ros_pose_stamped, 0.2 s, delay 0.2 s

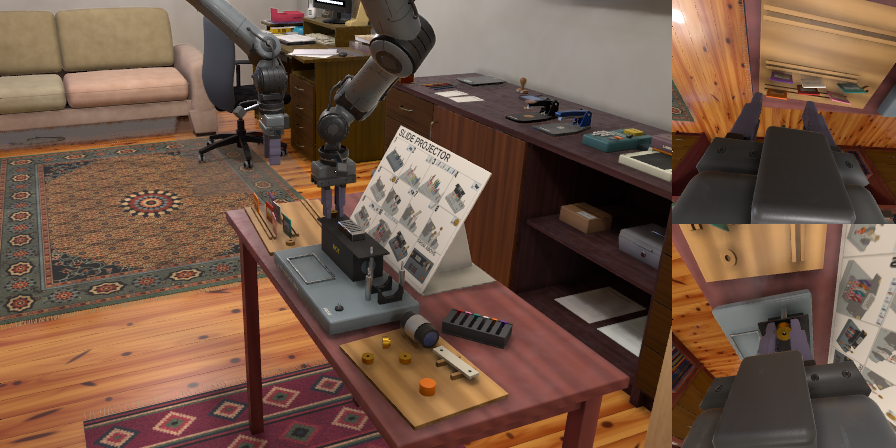R 261 80 122, 0 0 -100, 99 -16 0, 20. L 267 398 171, 0 0 -100, -27 -96 0, 59. Base. Camera -540 -1175 718, 50 77 -39, 84 -54 1
right_pose: {position: {x: 0.2607, y: 0.0796, z: 0.1225}, orientation: {x: -0.763, y: -0.647, z: 0.000, w: 0.000}}
right_gripper: {position: 0.0204}
left_pose: {position: {x: 0.2675, y: 0.3980, z: 0.1709}, orientation: {x: 0.991, y: -0.137, z: -0.001, w: 0.001}}
left_gripper: {position: 0.0592}
base: {forward: 0.0000, left: 0.0000, turn_left: 0.000}

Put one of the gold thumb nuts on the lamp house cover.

right_pose: {position: {x: 0.2603, y: 0.0786, z: 0.1216}, orientation: {x: -0.926, y: -0.377, z: 0.002, w: 0.000}}
right_gripper: {position: 0.0005}
left_pose: {position: {x: 0.2673, y: 0.3980, z: 0.1709}, orientation: {x: 0.991, y: -0.137, z: -0.001, w: 0.001}}
base: {forward: 0.0000, left: -0.0001, turn_left: 0.000}
